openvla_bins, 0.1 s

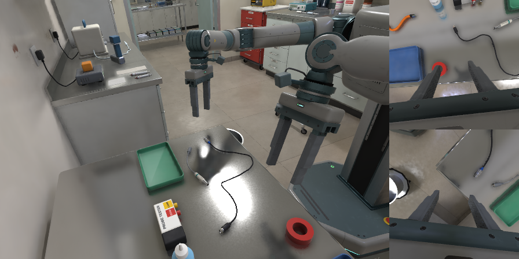R 27 -78 905, 6 90 43, -54 40 -74, 75. L 206 91 525, -21 92 32, -38 -38 84, 70. Camera 519, -8 -83 -55

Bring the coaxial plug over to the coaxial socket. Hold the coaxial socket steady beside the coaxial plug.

124 136 118 124 154 140 122 120 136 131 122 116 136 112
